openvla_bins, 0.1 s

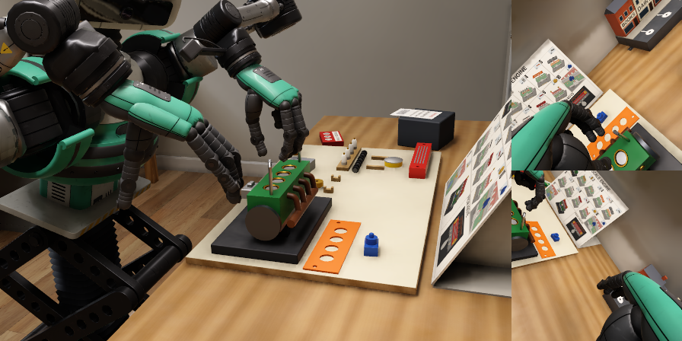R -86 25 627, 6 94 34, 99 -11 13, 96, tips 15 -12 123, 21 106 124, 4 106 125, -13 107 122, -28 104 102. L 30 -34 913, 5 94 34, -85 -14 51, 28, tips 15 -25 125, 24 -69 125, 6 -69 125, -10 -40 66, -21 -39 59. Base. Camera 1256, -6 -94 -34

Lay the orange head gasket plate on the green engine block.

128 128 128 128 128 128 255 128 128 128 128 128 128 128 128 128 128 128 128 128 128 128 134 131 128 129 144 134 116 128 133 128 128 124 128 128 123 128 128 128 128 128 128 128 128 128 128
